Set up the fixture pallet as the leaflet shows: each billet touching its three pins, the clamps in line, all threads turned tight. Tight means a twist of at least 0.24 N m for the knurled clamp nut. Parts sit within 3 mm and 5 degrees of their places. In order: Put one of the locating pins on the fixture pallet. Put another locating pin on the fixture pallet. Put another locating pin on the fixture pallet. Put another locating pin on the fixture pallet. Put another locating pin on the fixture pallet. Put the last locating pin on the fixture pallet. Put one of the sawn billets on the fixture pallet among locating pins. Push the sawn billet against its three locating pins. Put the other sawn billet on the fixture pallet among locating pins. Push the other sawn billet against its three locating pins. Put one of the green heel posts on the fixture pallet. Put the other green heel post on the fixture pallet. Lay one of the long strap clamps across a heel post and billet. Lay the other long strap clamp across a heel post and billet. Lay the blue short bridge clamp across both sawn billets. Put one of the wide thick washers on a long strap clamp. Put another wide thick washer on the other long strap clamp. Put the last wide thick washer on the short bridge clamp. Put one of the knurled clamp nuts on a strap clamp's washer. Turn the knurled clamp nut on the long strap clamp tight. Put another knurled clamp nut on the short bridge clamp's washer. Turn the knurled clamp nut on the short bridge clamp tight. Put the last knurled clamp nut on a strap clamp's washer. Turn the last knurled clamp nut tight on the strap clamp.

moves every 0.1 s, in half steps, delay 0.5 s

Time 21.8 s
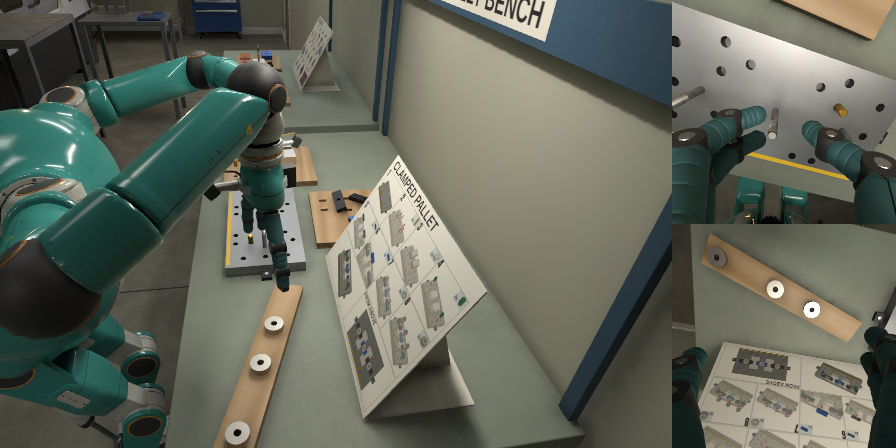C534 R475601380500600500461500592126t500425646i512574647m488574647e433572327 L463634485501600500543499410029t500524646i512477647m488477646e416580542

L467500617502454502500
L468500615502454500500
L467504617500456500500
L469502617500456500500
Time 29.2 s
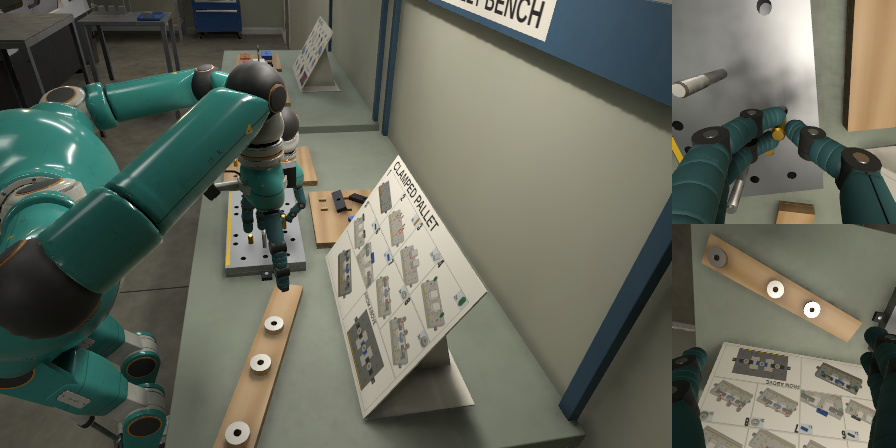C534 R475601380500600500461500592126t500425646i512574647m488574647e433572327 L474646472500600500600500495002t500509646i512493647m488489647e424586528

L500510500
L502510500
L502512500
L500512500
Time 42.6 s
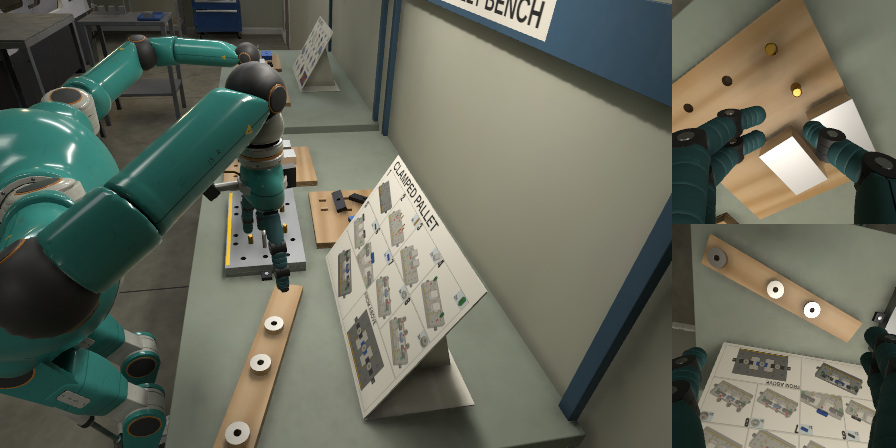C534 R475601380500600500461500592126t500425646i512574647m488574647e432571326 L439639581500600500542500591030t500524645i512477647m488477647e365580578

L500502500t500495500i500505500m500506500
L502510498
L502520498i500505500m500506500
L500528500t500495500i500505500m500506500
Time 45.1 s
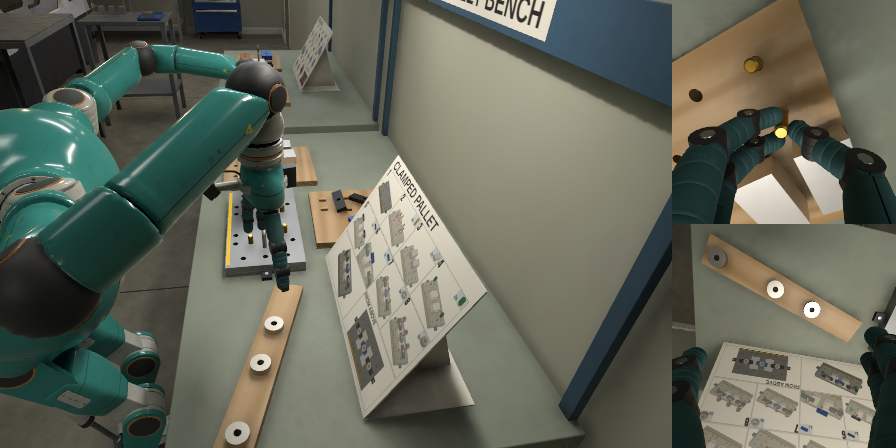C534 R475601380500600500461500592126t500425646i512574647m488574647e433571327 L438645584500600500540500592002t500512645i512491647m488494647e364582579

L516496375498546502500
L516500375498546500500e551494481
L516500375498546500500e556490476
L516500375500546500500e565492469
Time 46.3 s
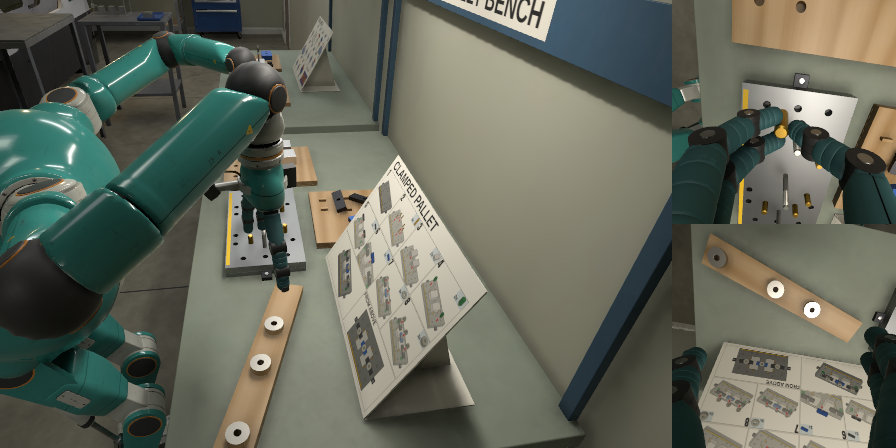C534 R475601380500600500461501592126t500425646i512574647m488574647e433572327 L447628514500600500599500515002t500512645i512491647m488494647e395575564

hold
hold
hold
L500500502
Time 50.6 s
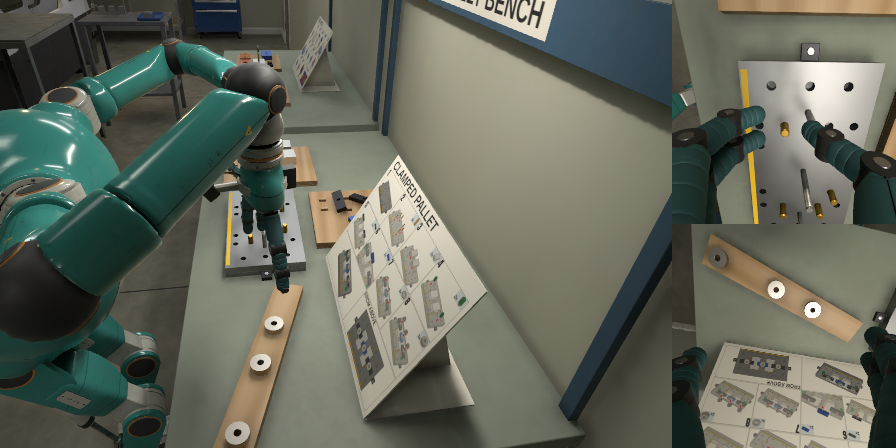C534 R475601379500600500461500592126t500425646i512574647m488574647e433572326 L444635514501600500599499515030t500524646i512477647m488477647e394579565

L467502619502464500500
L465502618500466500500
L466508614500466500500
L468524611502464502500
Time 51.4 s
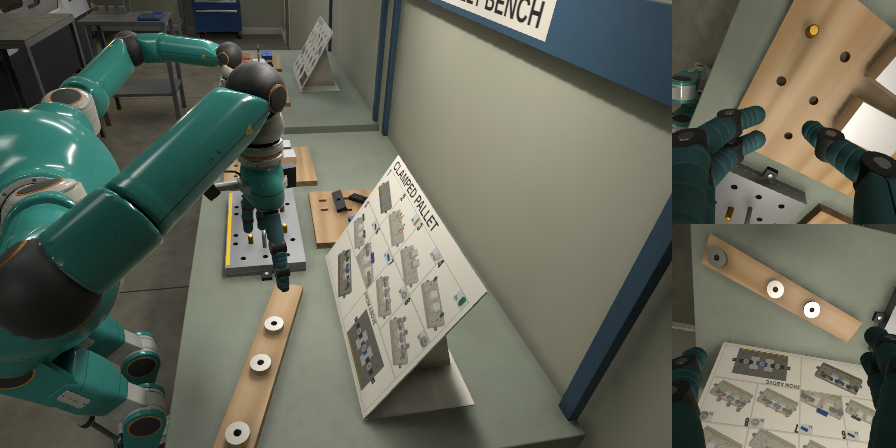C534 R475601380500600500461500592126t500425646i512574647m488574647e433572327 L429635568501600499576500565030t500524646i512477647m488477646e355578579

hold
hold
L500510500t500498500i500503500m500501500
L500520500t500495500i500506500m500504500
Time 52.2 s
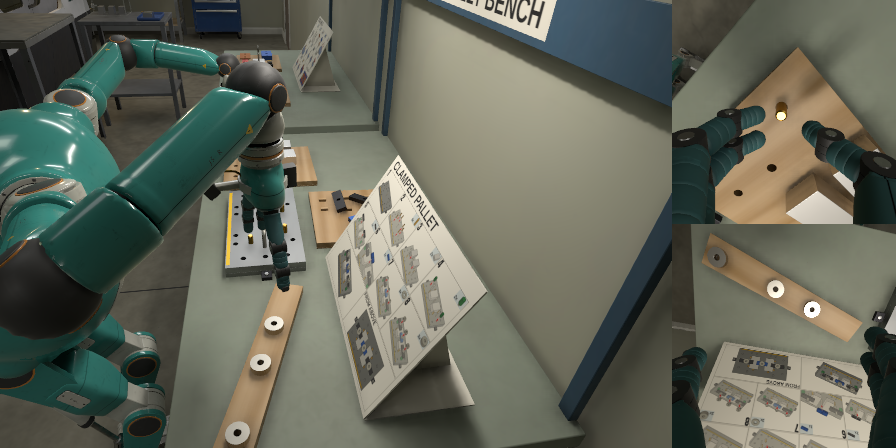C534 R475601380500600500461500592126t500425646i512574647m488574647e433572327 L425647583501600500561499579029t500523646i512477647m488477646e351581580

L500510500500500500500t500495500i500505500m500504500e502502500
Lt500495500i500505500m500504500
Lt500495500i500505500m500504500
Lt500495500i500505500m500505500
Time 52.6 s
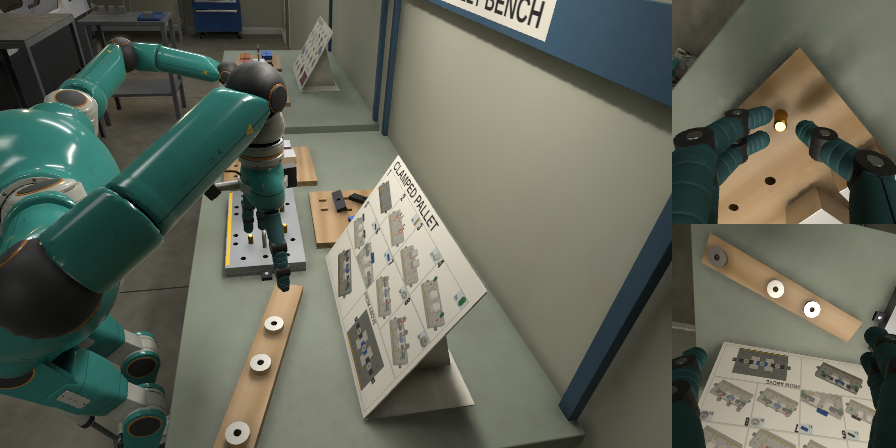C534 R475601380500600500461500592126t500425646i512574647m488574647e433572327 L425653583500600500561500579017t500517646i512484646m488482646e351582580

Lt500495500i500505500m500505500
Lt500499500i500505500m500502500
Lt500498498i500501499m500501499
Lt500498498
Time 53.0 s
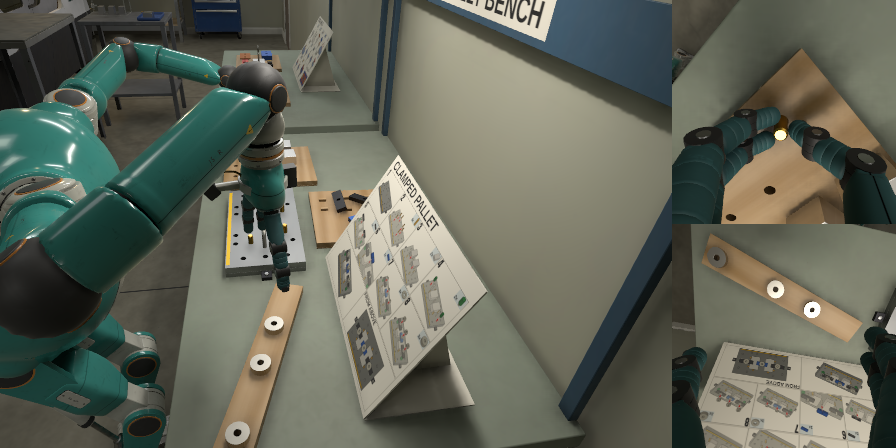C534 R475601380500600499461500592126t500425646i512574647m488574647e433571327 L425655583500600500561500579007t500512646i512490647m488486646e352582580

Li500499499
hold
L500498498
L500486498
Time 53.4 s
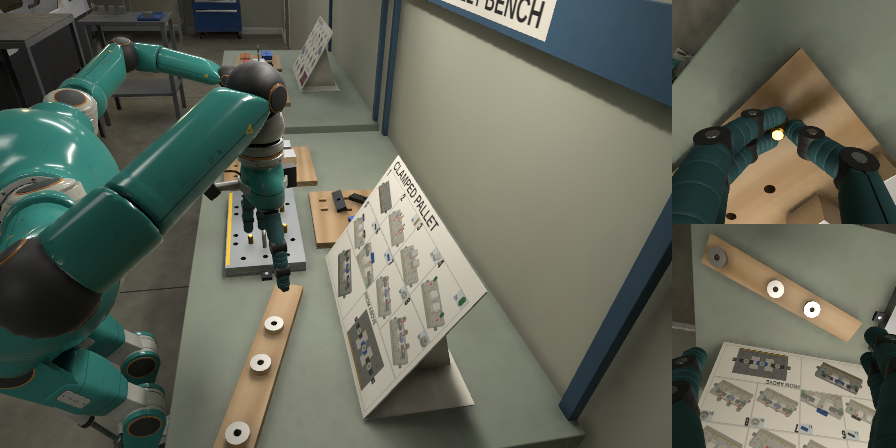C534 R475601380500600500461500592126t500425646i512574647m488574647e433571327 L425655583500600500561500579001t500509646i512494647m488488647e352582580

L502466498
L505434495
L508408485500502500500
L520400460500504500500
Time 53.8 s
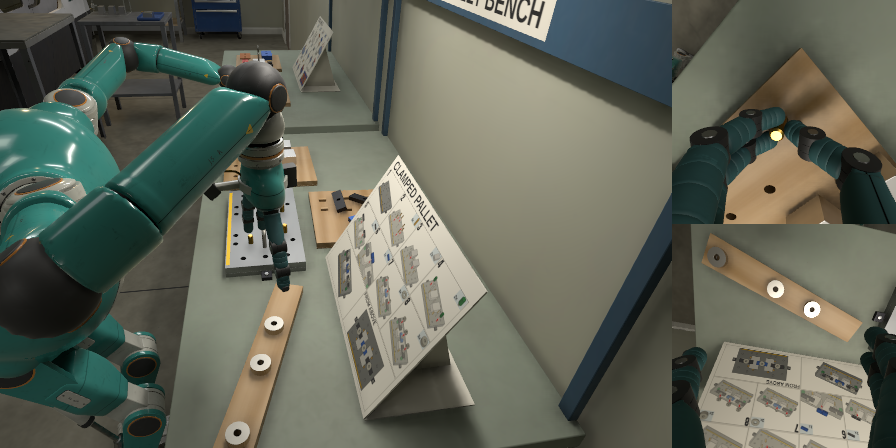C534 R475601380500600500461500592126t500425646i512574647m488574647e433571327 L425655583500600500561500579002t500509645i512493646m488488647e352582580

L534410434500506502500
L545440409500506502500
L553468394500504500500e566486487
L556488387500504500500e577490483
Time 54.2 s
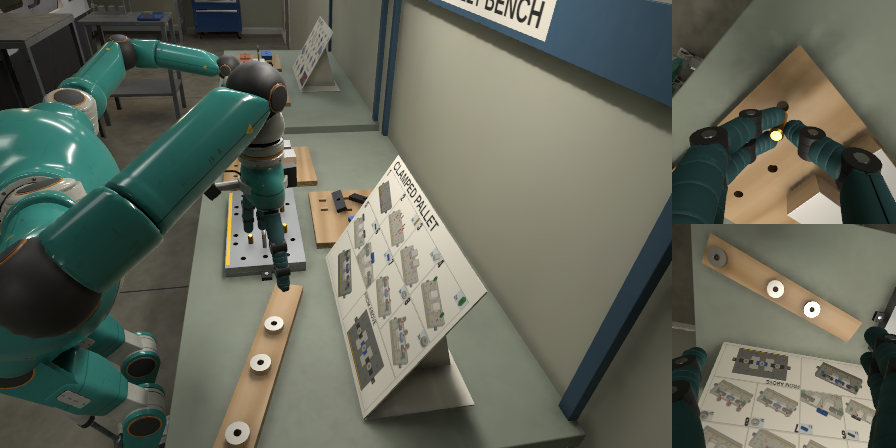C534 R475601380500600500461500592126t500425646i512574647m488574647e433571327 L426642581501600500561499579002t500509645i512493646m488488647e351579580

L557496385500506500500e584494478
L557502383e589498472
L559498383498504500500e590496464
L559500385498506500500e591496456
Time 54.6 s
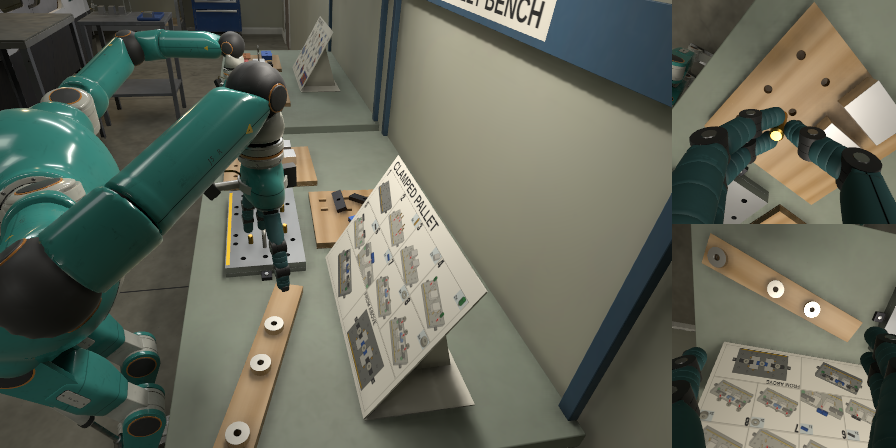C534 R475601380500600499461501592126t500425646i512574647m488574647e433571327 L434628563500600501564499577001t500509645i512493646m488488647e362576578

L557504385
L557504385500504500500
L554512388500506500500
L546540405
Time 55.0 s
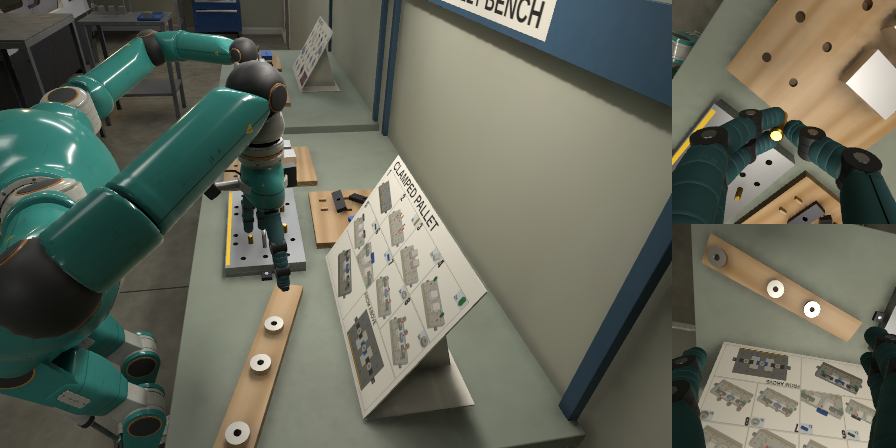C534 R475601380500600500461500592126t500425646i512574647m488574647e433572327 L445627541500600501566499575001t500509645i512493646m488488647e376575574

L534570428498504498500
L519582462
L506574489
L500546502
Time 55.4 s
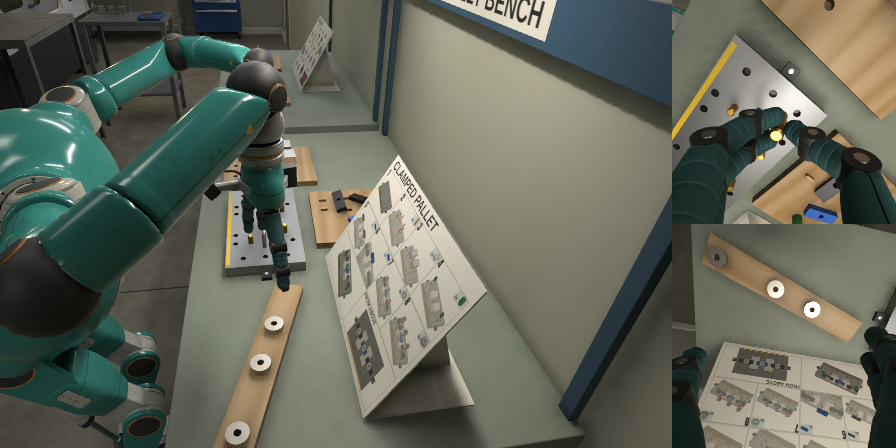C534 R475601380500600499461501592126t500425646i512574647m488574647e433571327 L457628517499600501569500572001t500509645i512493646m488488647e396575563

L500516502
hold
hold
L500502500
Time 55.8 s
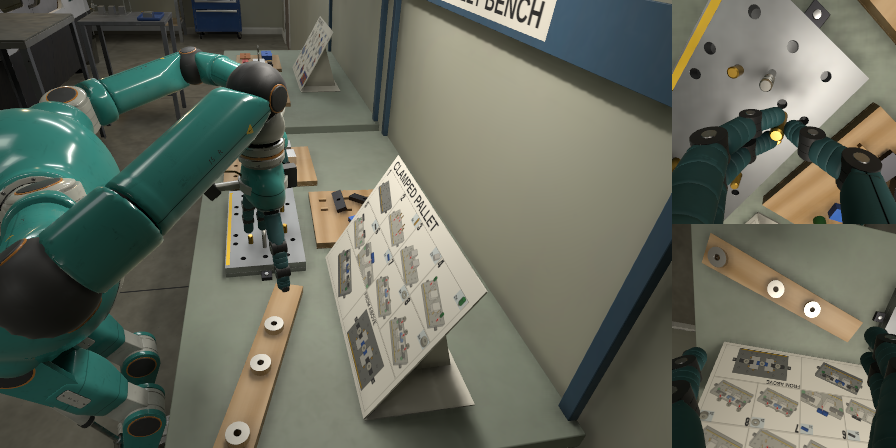C534 R476601380500600500461500592126t500425646i512574647m488574647e433571327 L464644504500600500571500571002t500509645i512493646m488488647e408583554

L500506500
L500510500
L500512500
L500512500
L500512500
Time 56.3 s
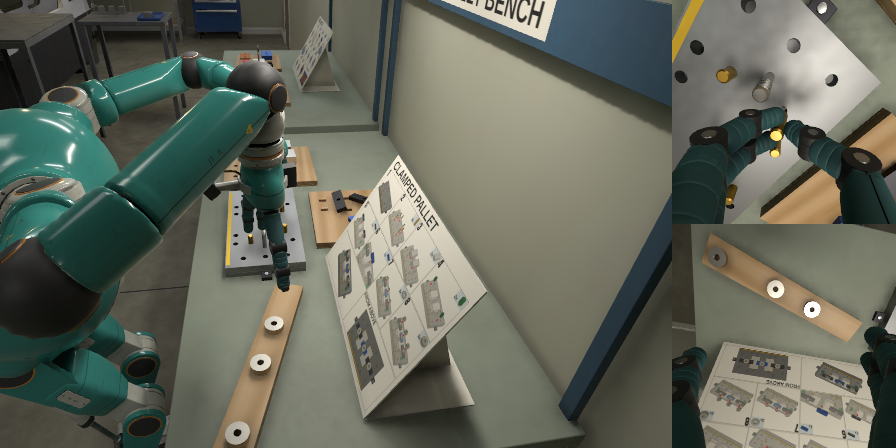C534 R475601380500600500461500592126t500425646i512574647m488574647e433571327 L464646504500600500571500571002t500509645i512493646m488488647e408584554

L500510500
L502510500
L502510502
L502512502
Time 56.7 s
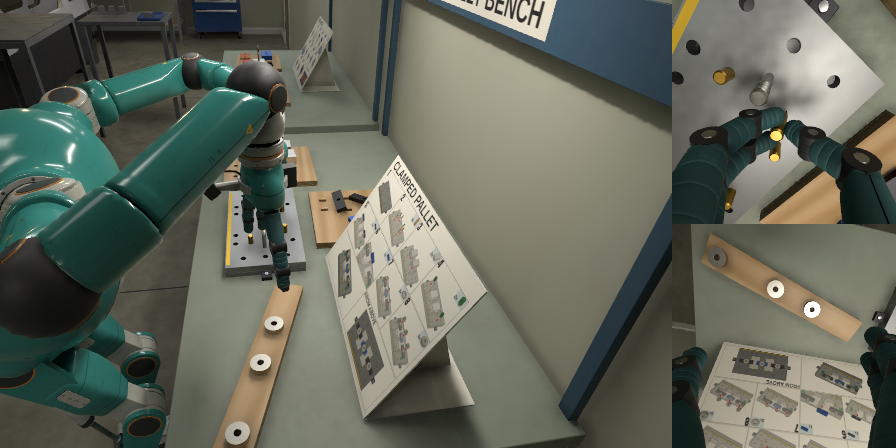C534 R475601380500600500461500592126t500425646i512574647m488574647e433571327 L464648504500600500571500571002t500509645i512493646m488488647e408586554

L500512502
L500510502
L502508502
hold
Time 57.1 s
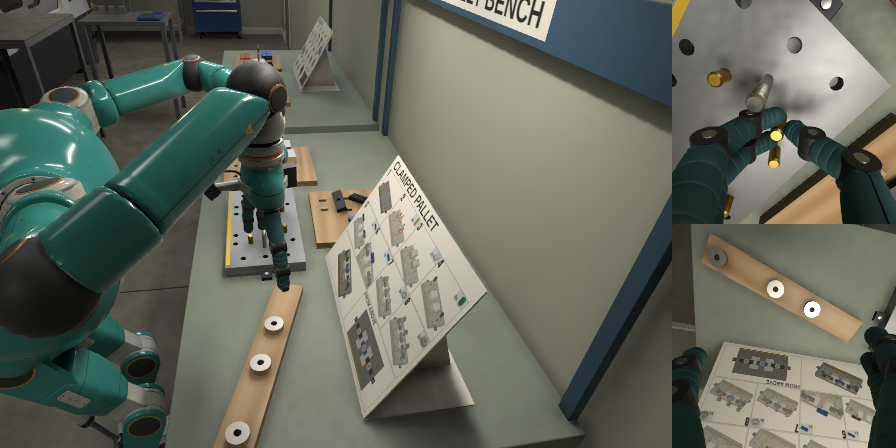C534 R475601380500600500461500592126t500425646i512574647m488574647e433571327 L464650504500600500571500571002t500509645i512493646m488488646e408586554

hold
Lt500499500
Lm500501500
L500500500t500501500m500499500
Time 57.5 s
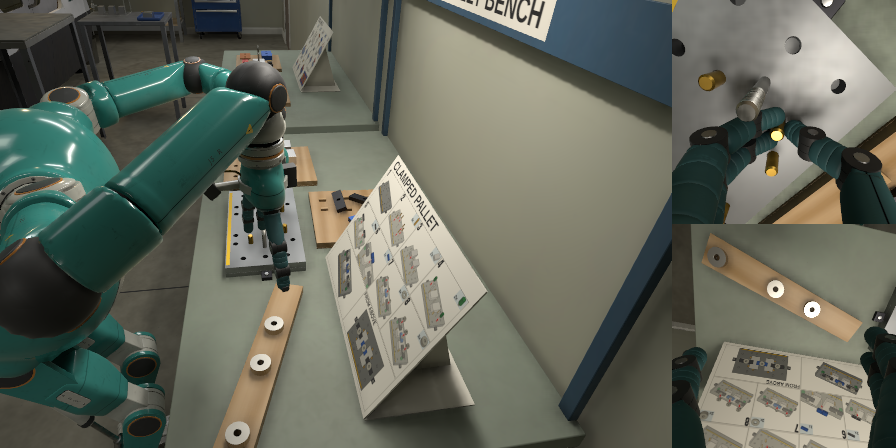C534 R475601380500600500461500592126t500425646i512574647m488574647e433571327 L464653504500600500571500570001t500509645i512493646m488488646e408588554

Lt500502500i500498500m500498500
Lt500503500i500496500m500497500
Lt500504500i500495500m500496500
Lt500510500i500488500m500491500
Lt500510500i500488500m500491500
Li500492500m500495500
Lt500504500m500500501
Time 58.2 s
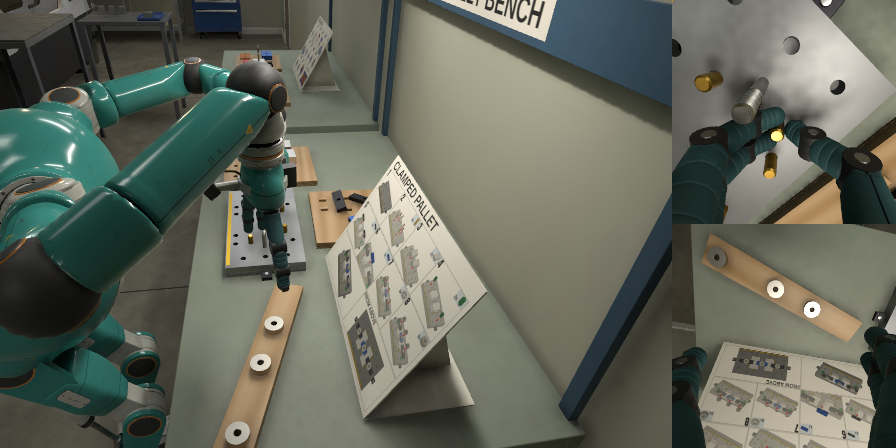C534 R475601380500600500461500592126t500425646i512574647m488574647e433571327 L464653505500600500571500571003t500509645i512492646m488487646e408588554

Lm500502500
L500490500
L500472500
L493446503e492466503
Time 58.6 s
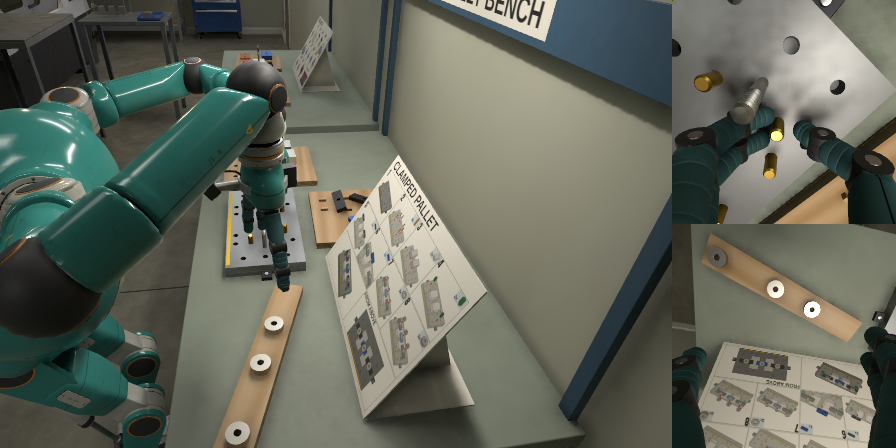C534 R475601380500600500461500592126t500425646i512574647m488574647e433571327 L464653505500600500571500571023t500520645i512481646m488478646e408588554

L485422508e483452508
L467412522
L447418535
L429434547
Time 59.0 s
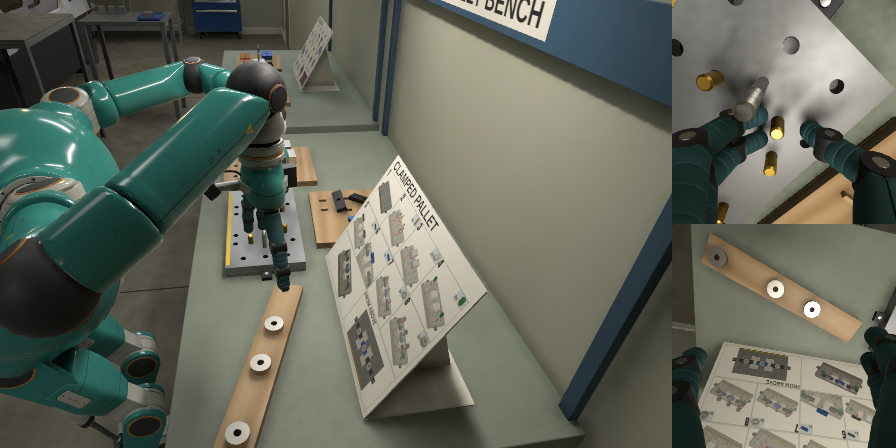C534 R475601380500600500461500592126t500425646i512574647m488574647e433571327 L464650505500600500571500570026t500522645i512479646m488479647e408587554

L418448553
L413456556
L413462556
L424472550
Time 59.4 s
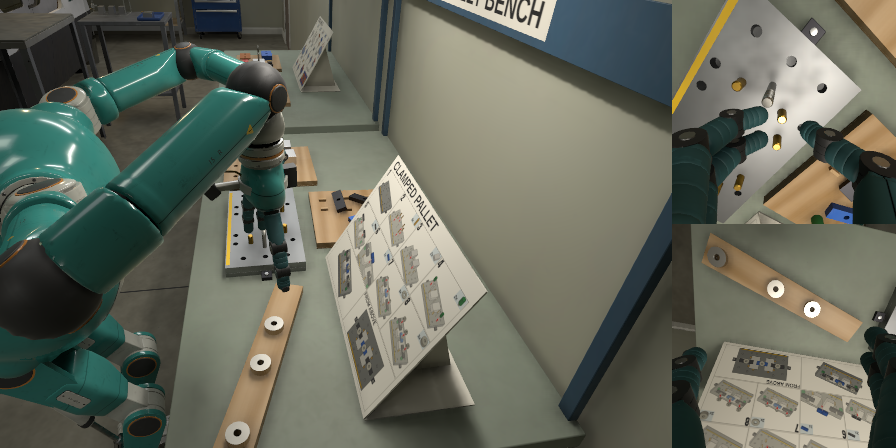C534 R476601380500600500461500592126t500425646i512574647m488574647e433572327 L457634509501600500571500570026t500522645i512479646m488479647e401577559

L442482538
L467492522
L489498509
hold
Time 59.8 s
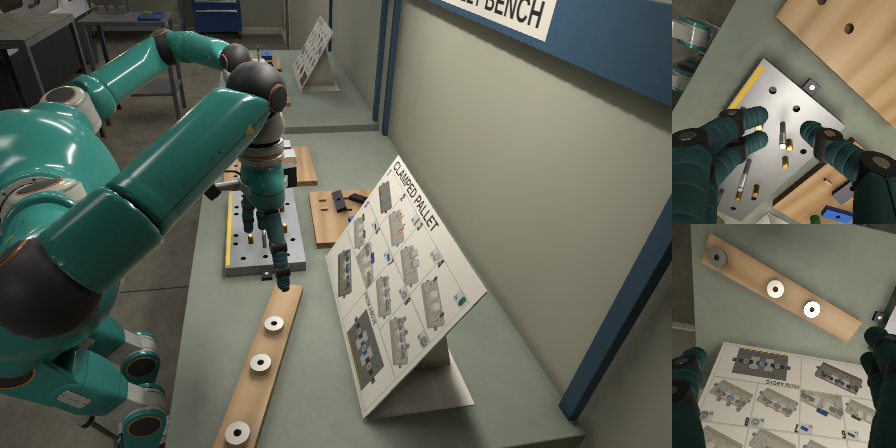C534 R475601380500600500461500592126t500425646i512574647m488574647e433572327 L441625519501600500571499570026t500522645i512479646m488479647e388573567

hold
hold
B502498496
B508491487
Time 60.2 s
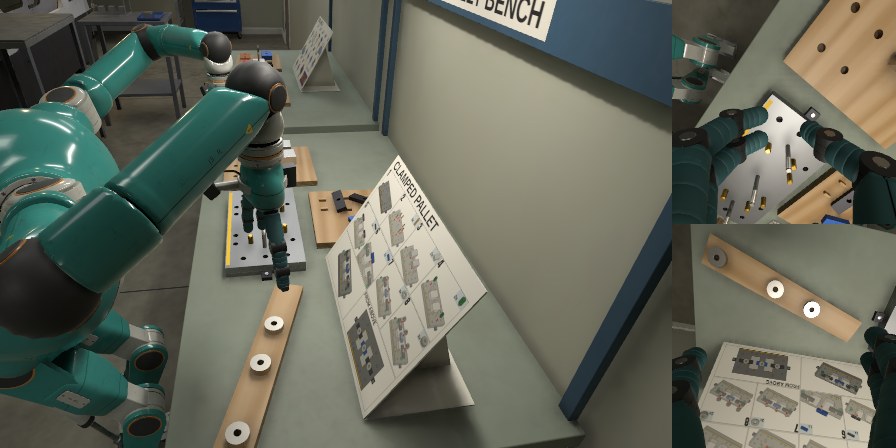C534 R475601380500600500461500592126t500425646i512574647m488574647e433572327 L431621526501600500571499570026t500522645i512479646m488479647e374572573

B516483475
B523475465
B528470458
B529468454
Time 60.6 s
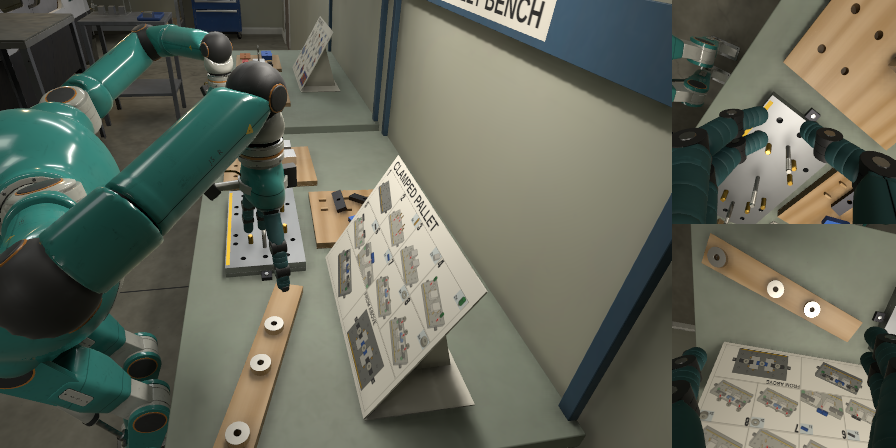C534 R475601380500600500461500592126t500425646i512574647m488574647e433572327 L431621526500600500571500570026t500522645i512479646m488479647e374572573

B528469454
B525472459
B520478468
B514486479
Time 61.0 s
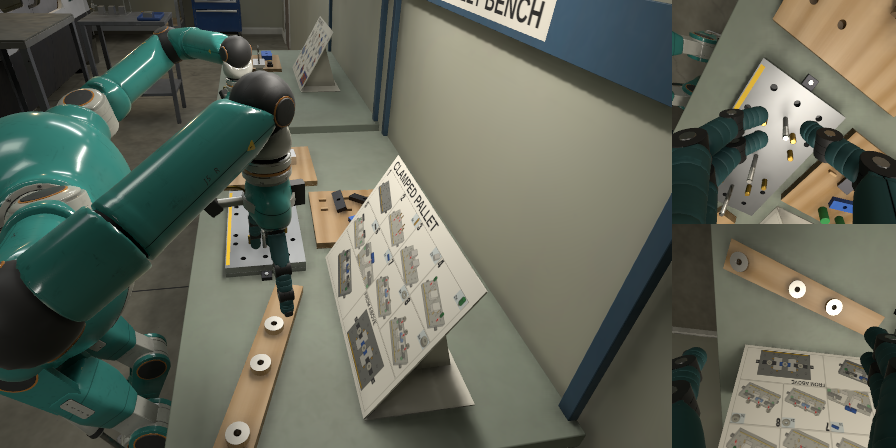C534 R481601362500600499470501595126t500425646i512574647m488574647e433572314 L451621512500600500578500563026t500522645i512479646m488479647e399572565

B506494491
hold
hold
hold
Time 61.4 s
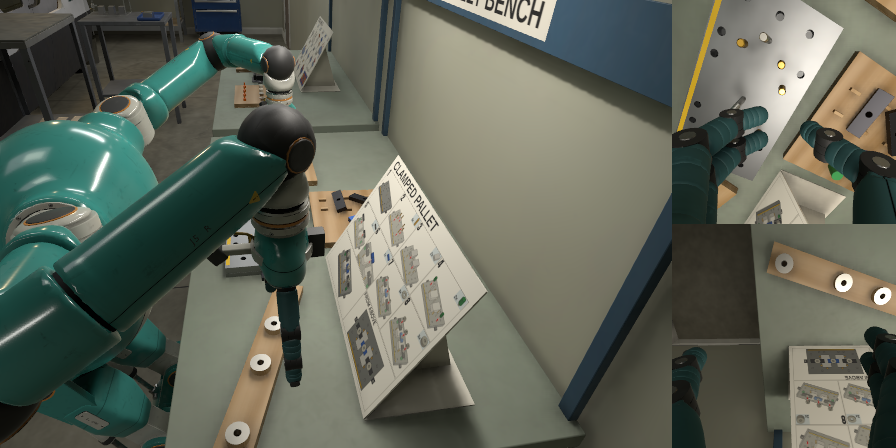C534 R485601342500600500481500598126t500425646i512574647m488574647e432572301 L472621494500600500584500554026t500522645i512479646m488479647e423572554

hold
hold
hold
hold
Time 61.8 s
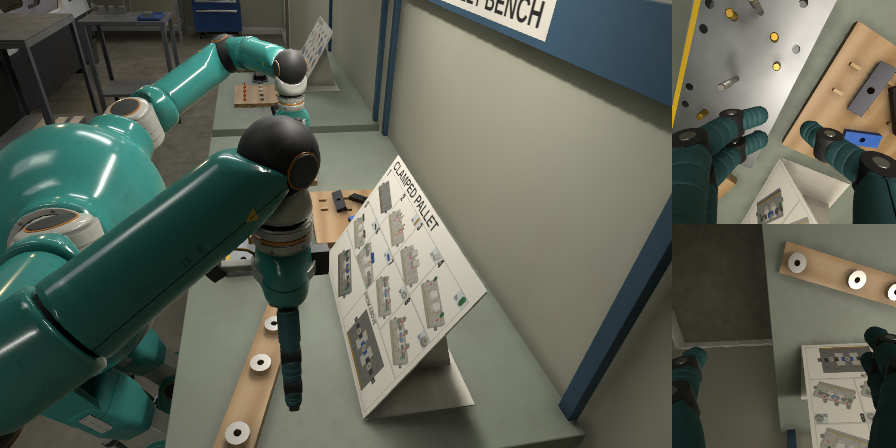C534 R485601337500600500484500599126t500425646i512574647m488574647e432572296 L476621490500600500585500552026t500522645i512479646m488479647e432572549

L495504527500502500500t500509500i500491500m500491500
L491510557500506500500t500517500i500483500m500482500
L486514588498510502500t500524500i500476500m500476500
L482516608498512502500t500526500i500473500m500473500
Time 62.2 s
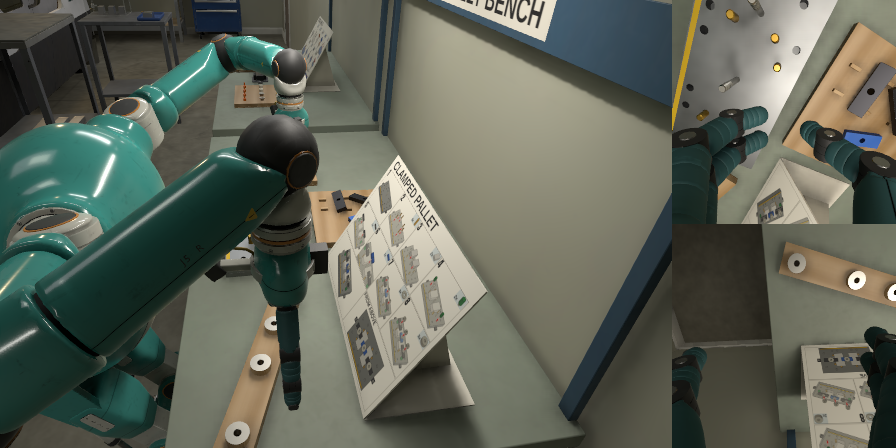C534 R486601337500600500484500599126t500425646i512574647m488574647e432572296 L476621490500600500585500552026t500522645i512479646m488479647e432572549

L481516616500512502500t500525500i500475500m500474500
L481518616500512502500t500520501i500478500m500480500
L481518614500512502500t500512500i500486500m500486499
L481518614500512502500t500508499
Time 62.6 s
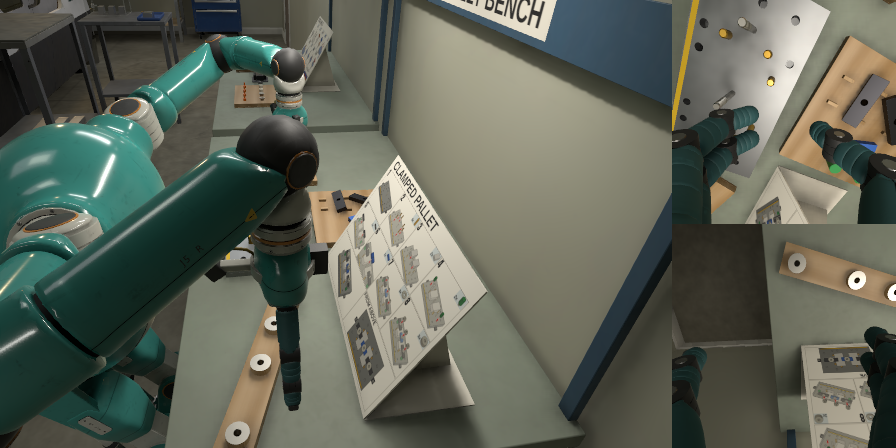C534 R486601337500600500484500599126t500425646i512574647m488574647e432572296 L475623498500600500587500549049t500534645i512468646m488468647e428573552

L481518616500514502500t500505499
L481518616500514502500
L481518614500512502500t500501500
L481520612500512502500
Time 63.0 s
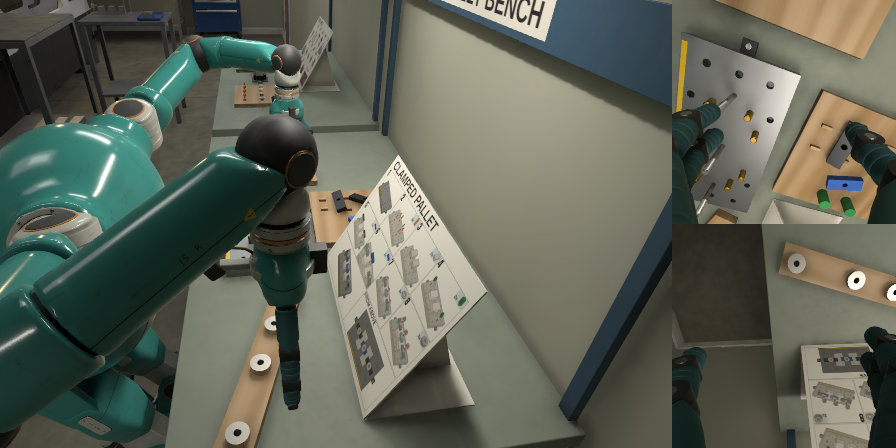C534 R486601337500600500484500599126t500425646i512574647m488574647e432572296 L471626522498600499591502541109t500564646i512437647m488438647e410575560

L483530612500512502500t500499500
L484538604500512502500
L487548576502510502500
L492550543502508500500
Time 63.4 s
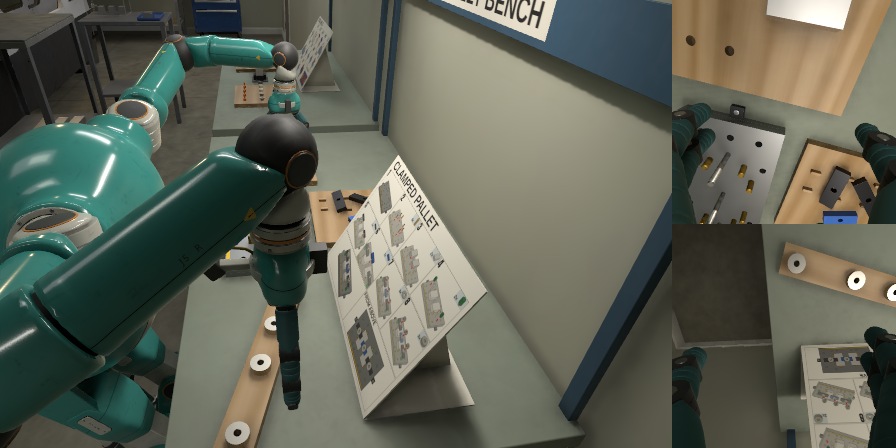C534 R486601337500600500484500599126t500425646i512574647m488574647e432572296 L467630547497600498595504532120t500570645i512433647m488433647e397576562

L498532516
L500510504
hold
hold
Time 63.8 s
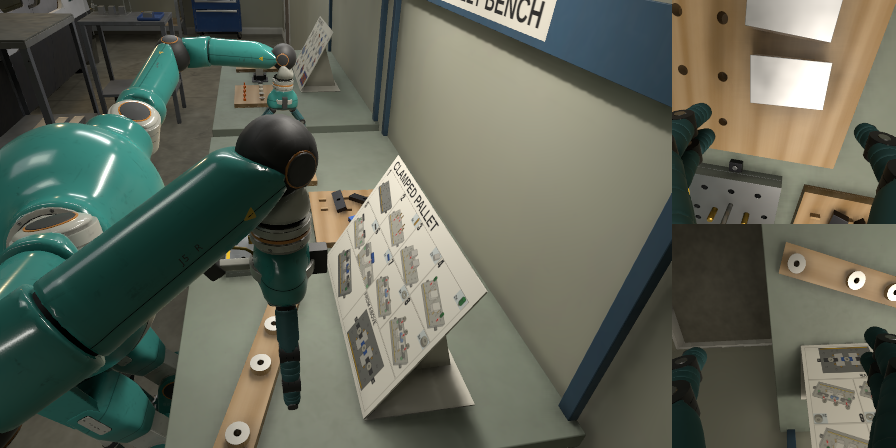C534 R486601337500600500484500599126t500425646i512574647m488574647e432572296 L464637570495600498597505524119t500569645i512433647m488433647e393576563

L500512498t500495500i500504500m500505500
L498524500
L498538500t500496500i500504500m500505500
L498542500t500497500i500504500m500505500
L498538500i500504500m500505500
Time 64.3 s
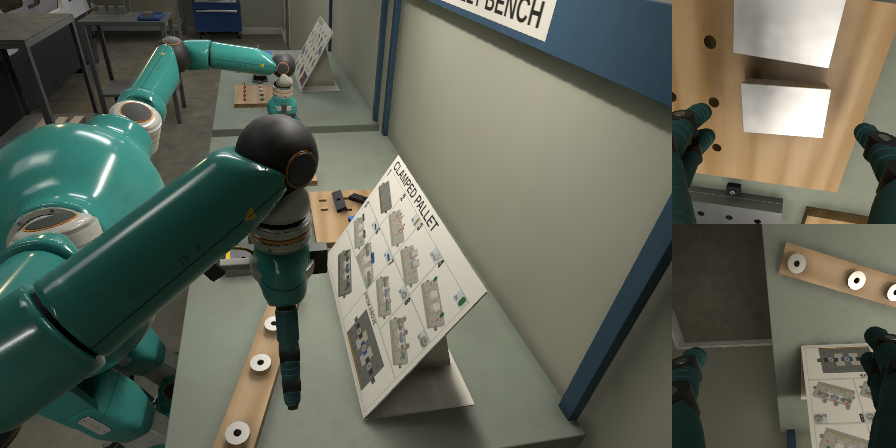C534 R486601337500600500484500599126t500425646i512574647m488574647e432572296 L463643573495600499597505522119t500569645i512433647m488433647e393577563

L498528500t500498500i500504500m500505500
Lt500497500i500504500m500505500
L500504500t500497500i500504500m500505500
Lt500497500i500504500m500505500
